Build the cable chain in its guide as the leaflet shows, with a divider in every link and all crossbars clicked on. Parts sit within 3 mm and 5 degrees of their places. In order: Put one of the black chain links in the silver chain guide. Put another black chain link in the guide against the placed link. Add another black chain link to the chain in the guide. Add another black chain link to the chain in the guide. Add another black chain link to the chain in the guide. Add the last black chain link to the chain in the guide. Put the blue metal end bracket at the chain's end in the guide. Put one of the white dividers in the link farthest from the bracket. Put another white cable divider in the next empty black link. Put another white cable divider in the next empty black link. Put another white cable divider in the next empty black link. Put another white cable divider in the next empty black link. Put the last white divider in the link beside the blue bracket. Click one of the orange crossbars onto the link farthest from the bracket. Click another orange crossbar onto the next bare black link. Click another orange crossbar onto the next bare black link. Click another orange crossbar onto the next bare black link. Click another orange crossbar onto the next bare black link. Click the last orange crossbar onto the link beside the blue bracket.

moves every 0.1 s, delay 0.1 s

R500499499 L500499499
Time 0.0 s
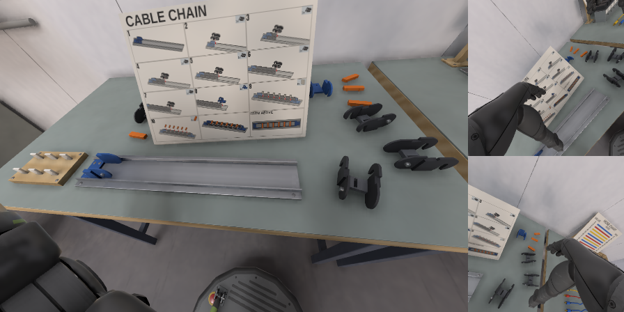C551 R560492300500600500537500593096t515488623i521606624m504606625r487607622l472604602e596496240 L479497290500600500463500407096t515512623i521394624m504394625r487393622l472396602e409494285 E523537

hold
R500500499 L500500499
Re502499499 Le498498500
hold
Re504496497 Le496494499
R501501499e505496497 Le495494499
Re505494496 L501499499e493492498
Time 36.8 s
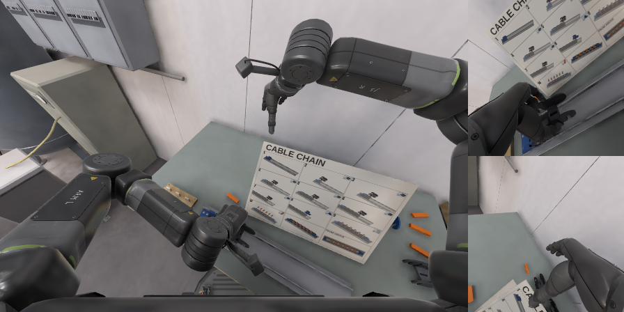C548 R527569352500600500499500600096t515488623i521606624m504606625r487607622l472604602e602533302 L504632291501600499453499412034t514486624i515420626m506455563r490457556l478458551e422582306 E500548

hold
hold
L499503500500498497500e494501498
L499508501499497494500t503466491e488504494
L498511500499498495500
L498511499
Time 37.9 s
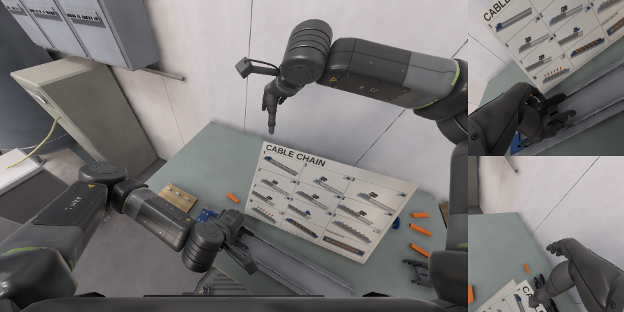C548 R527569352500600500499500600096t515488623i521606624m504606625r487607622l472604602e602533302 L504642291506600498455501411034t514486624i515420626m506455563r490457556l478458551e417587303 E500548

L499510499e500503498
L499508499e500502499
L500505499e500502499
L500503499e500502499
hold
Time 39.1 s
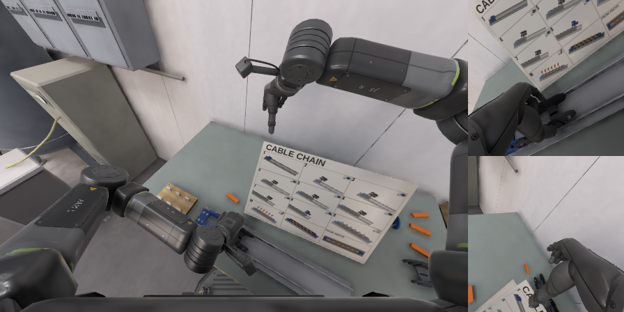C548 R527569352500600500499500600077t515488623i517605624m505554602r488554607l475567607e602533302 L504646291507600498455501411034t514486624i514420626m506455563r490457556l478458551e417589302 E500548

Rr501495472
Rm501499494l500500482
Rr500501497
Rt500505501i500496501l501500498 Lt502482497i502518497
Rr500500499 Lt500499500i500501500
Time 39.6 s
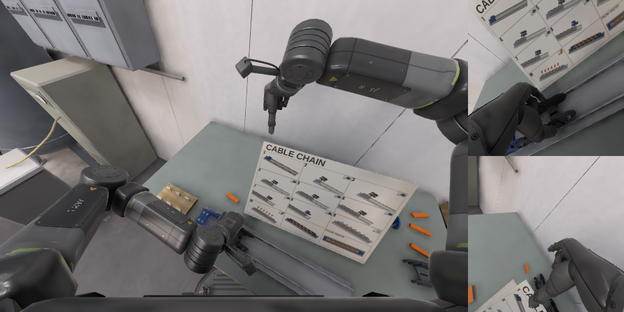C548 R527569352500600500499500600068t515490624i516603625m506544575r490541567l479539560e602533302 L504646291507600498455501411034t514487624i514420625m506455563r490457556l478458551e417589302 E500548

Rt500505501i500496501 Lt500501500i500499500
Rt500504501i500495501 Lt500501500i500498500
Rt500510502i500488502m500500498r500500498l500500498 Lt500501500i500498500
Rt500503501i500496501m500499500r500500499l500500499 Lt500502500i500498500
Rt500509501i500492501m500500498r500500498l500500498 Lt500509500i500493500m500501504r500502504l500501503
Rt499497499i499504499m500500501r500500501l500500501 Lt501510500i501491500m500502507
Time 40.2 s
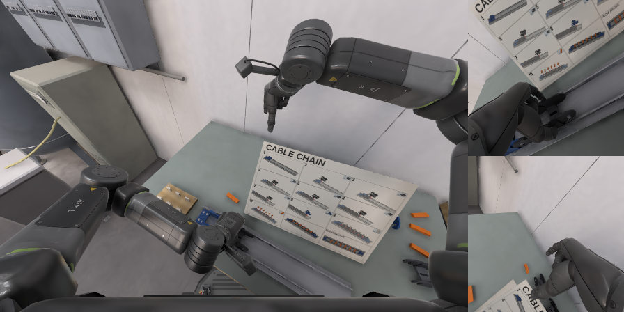C548 R527569352500600500499500600054t515499626i516593627m507543574r490540565l479539559e602533302 L504646291507600498455501411041t514491624i514415626m506455564r490457556l478458551e417589301 E500548

Rt500501500i500499500m499500500 Lt501507500i501495500m500502508r500502507l501502506
Rt500495499i500506499m500500501 Lt501502500m500500506r500500504l500501504
Ri500503499 Lt500499500m500499504r500500504l500500503
L500498499r500500502l500500502
R502499502500502500500 L500494499t500499500m500500502r500500502
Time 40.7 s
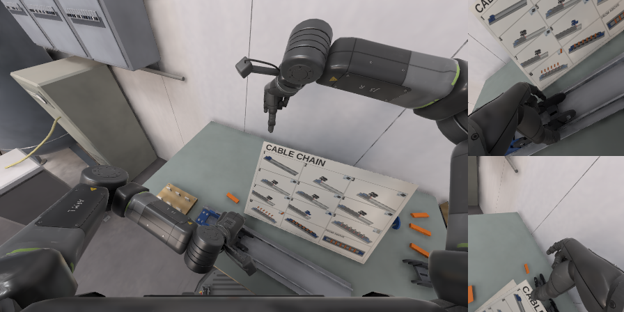C548 R527569352500600500499500600058t515497625i515597625m506544574r490540566l478539560e602533302 L504646291507600498455501411049t515497624i515410625m506456573r490459564l478460557e417589302 E500548

R506499507500505500500 L499487499r500500502
R513499510500510499500 L499476500l501500501
R521499509500515499500 L498465502500499500500r500501501e501482509
R528498505500521498500 L493458511501498500500r500501501e495472510
R534498500500527498500 L487454524501497500500l500501501e483462507
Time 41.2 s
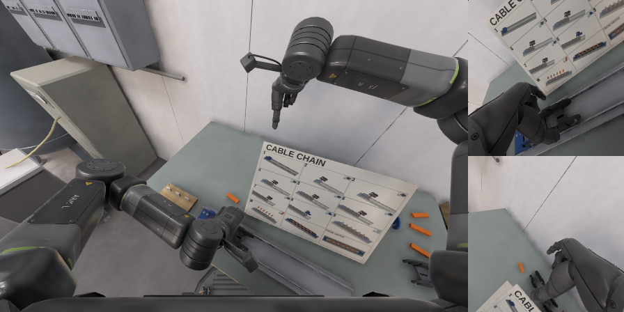C548 R534569357501600499516500599059t515497625i515597625m507544574r490540566l478539560e602533302 L503635292507600498456501410049t515497624i515410625m506457574r490459566l479460559e417585304 E500548

R536498495500530498500 L480455535500496501500
R535499492499531498500e502490495 L476459542500495501500
R532501490498532497500e500480493 L472463544500494501500
R529503491498532497500e496473492 L468466542500493501500
R528506491498532498500e493472493 L461465537500493501500
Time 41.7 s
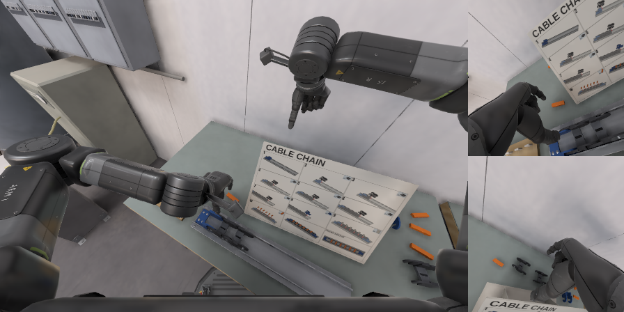C548 R552570354503600497565501576059t515497625i515597625m507544574r490540566l478539560e604528299 L492614311505600499464501407049t515497624i515410625m506457574r490460566l479461560e403565303 E500548

R527510492498532498500e490475495 L455465529501493501500
R525513493498533498500e487477497 L451465519501493501500
R524516494498533498500e484480500 L447467511500492501500
R522516495498533499500e486489503 L446467504500492501500
R520518496498533500500e490501507 L444468498500492501500
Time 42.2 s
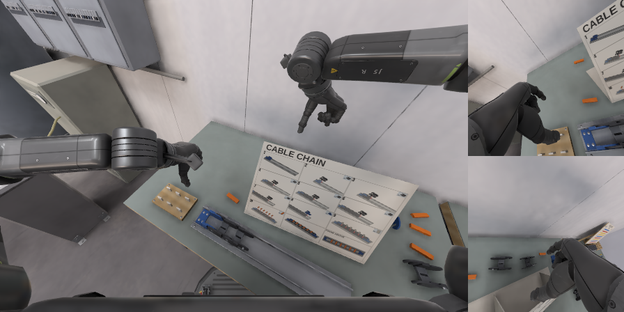C548 R567578351502600491598500522059t515497625i515597625m507544574r490540566l478539560e598515297 L464595323504600500478501403049t515497624i515410625m506457574r490460566l479461560e379550281 E500548

R519520497498532500500 L445470493500493502500
R519521497497532500500 L445470491500493502500
R518521497497532500500 L445471491500493502500
R518522497498532500500 L444471491500493502500
R517523497498532501500 L444471491500493501500
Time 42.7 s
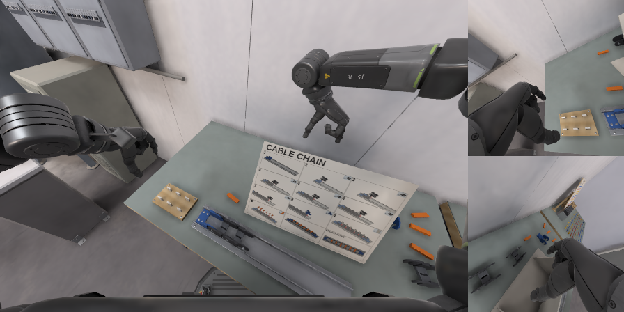C548 R575587350496599488595500470059t515497625i515597625m507544574r490540566l478539560e596520301 L438582320502600501489501401049t515497624i515410625m506457574r490460566l479461560e368548257 E500548

R517524497498533501500 L444471490499493501500
R516524497498533501500 L446474491499494501500
R516525498499532502500 L449479491500496501500
R516525498499532502500 L455486492500497501500
R516525497499532502500e508519500 L464495493500497501500
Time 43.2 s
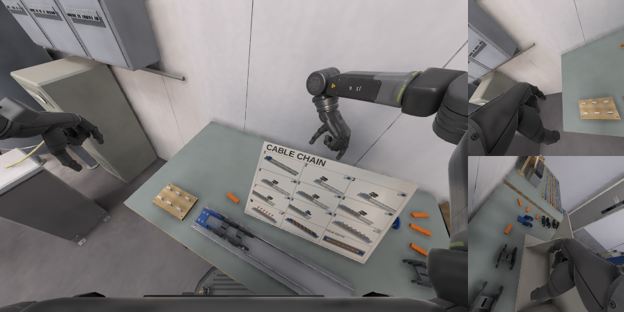C548 R583602349486599490558500419059t515497625i515597625m507544574r490540566l478539560e599534305 L408569314501600501499501400049t515497624i515410625m506457574r490460566l479461560e365551231 E500548

R516527497499532502500 L475502495
R516528498499532502500 L487507497500499501500
R516530498500532502500 L496507499500499501500
R516531497500532503500
R516531497501530503500
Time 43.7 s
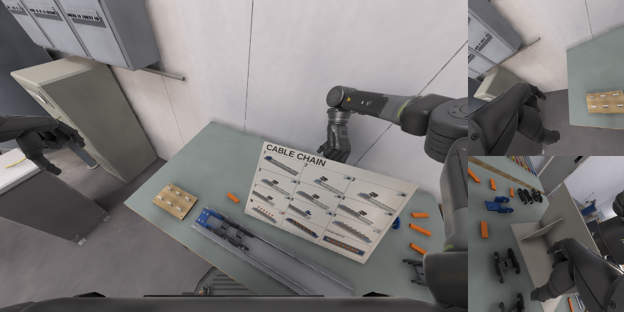C548 R590615349480598498510500400059t515497625i515597625m507544574r490540566l478539560e603543304 L400571313500600501502501400049t515497624i515410625m506457574r490460566l479461560e366552225 E500548

R515531497501528502500
R513530498501524501500
R510528498501520501500 L500499499
R507523498501516501500
R504517499500511501500
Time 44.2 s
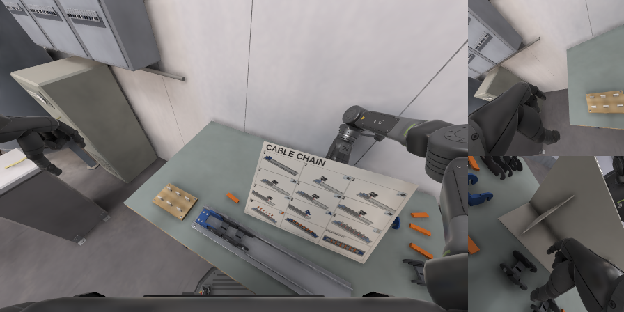C548 R596632348478597509463500407059t515497625i515597625m507544574r490540566l478539560e610555299 L400571313500600500502500400049t515497624i515410625m506457574r490460566l479461560e365552225 E500548

R502512499500507501500
R500508499
R500505499501501500500
R500502500
R501501500
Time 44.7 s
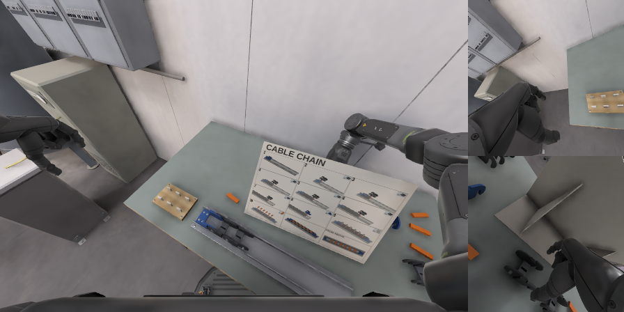C548 R597636348478597510457500410059t515497625i515597625m507544574r490540566l478539560e610558299 L400571313500600500502500400049t515497624i515410625m506457574r490460566l479461560e365552225 E500548

hold
hold
R500499499
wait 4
L501499500
R501499499 L502500500
hold
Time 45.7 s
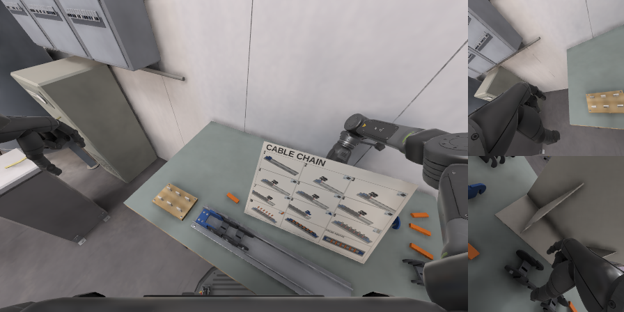C548 R597636348478597510457500410059t515497625i515597625m507544574r490540566l478539560e610558299 L400571313500600500502500400049t515497624i515410625m506457574r490460566l479461560e365552225 E500548

hold
R500499499
hold
R500500500t500501500i500496500
R502507500500501500500t500503500i500494500
R503514500500502501500t500503500
R503519500t500503500i500494500
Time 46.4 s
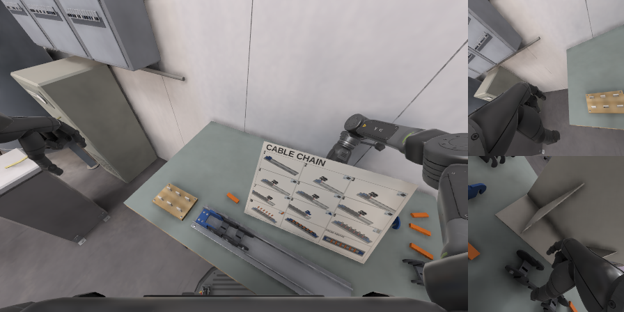C548 R597637348478597510457500410056t515498625i515593625m507544574r490540566l478539560e610558299 L401571314500600500502500400049t515497624i515410625m506457574r490460566l479461560e365552225 E500548

R501519501500501500500t500503499i500494500
R500516500t500503499i500494500
R500513499t500504500i500494500
R501509499t500506500i500494500
R501505500t500506500i500495500
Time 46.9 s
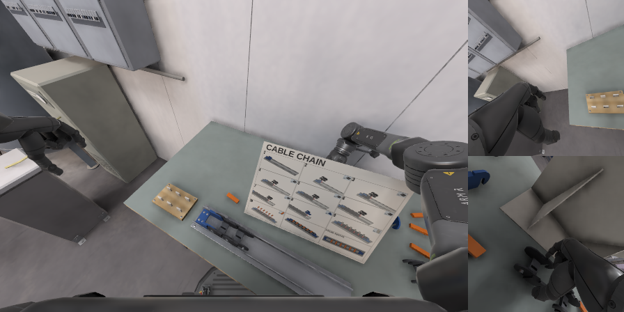C548 R598647348478597510455500410045t515503624i515584625m507544574r490540566l478539560e607566301 L401571314500600500502500400049t515497624i515410625m506457574r490460566l479461560e365552225 E500548

Rt500505500i500495500
R500500500t500505500i500495500
Rt500505500i500499500
Rt500506500i500494500
Rt501519498i502482497m500500498r500500498l501501498
Rt502530495i503470492m500500497r500500497
Rt503533494i504468491m500500497l501500497
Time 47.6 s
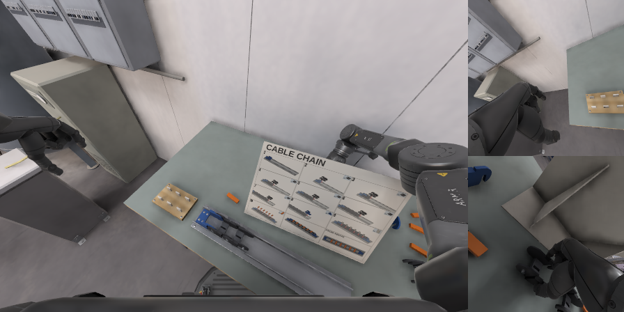C548 R598648349478597511455500410035t515510624i515578625m507544573r490540565l479539559e606566301 L401571314500600500502500400049t515497624i515410625m506457574r490460566l479461560e365552225 E500548

Rt503535492i504466490m500500497r500500497l501500497
Rm500500497r500500497
Rm500500497l500500498
R500497499m500500497r500500497l500500498
R500493499
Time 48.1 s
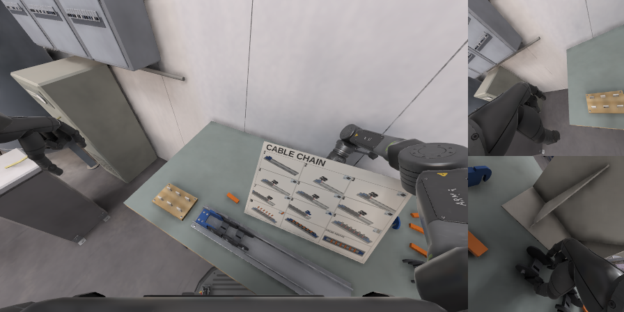C548 R598648349478597511455500410034t515511624i516577625m507544568r490540561l479540555e606566301 L401571314500600500502500400049t515497624i515410625m506457574r490460566l479461560e365552225 E500548

R500488499m500500497r500501497l500501498
R501483500
R501477499m500500497r500501498l500501498
R500472499
R500471499
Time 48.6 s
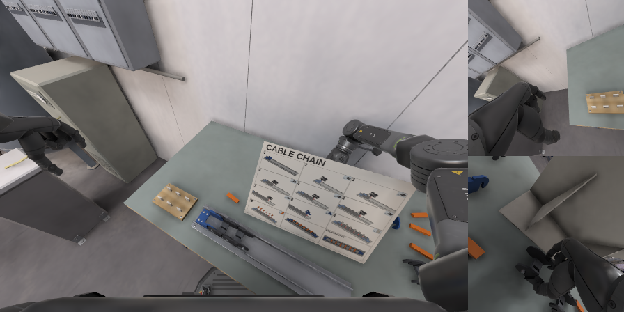C548 R598641349478597511455500411034t516511624i516578625m507544565r490541558l478541553e609562300 L401571314500600500502500400049t515497624i515410625m506457574r490460566l479461560e365552225 E500548

R500473499m500501499r500501499l500501499
R500480500
R500487500
R500493499r499502499
hold
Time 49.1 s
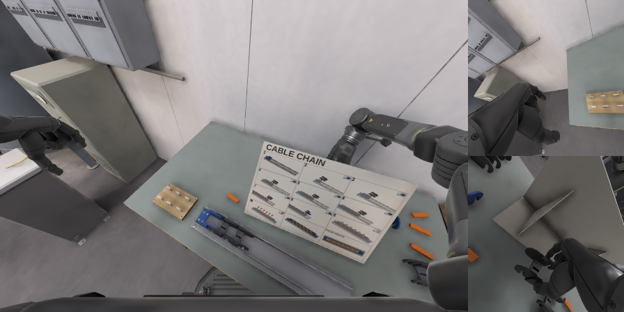C548 R598630349478597511455500411035t516511624i516578625m507545563r490542556l478542551e612555298 L401571314500600500502500400049t515497624i515410625m506457574r490460566l479461560e365552225 E500548

hold
R501500500
hold
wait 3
R500499499
hold
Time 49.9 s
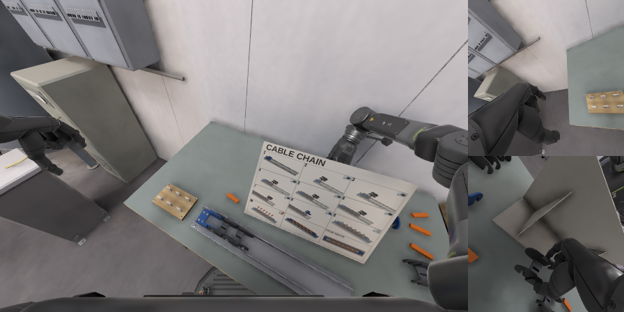C548 R598630349478597511455500410035t516511624i516578625m507545563r490543556l478542551e613555297 L401571314500600500502500400049t515497624i515410625m506457574r490460566l479461560e365552225 E500548

hold
R500491500
R500481500
R500468499500500499500e504480497
R501459499 Le500502501
R500448499499500499500
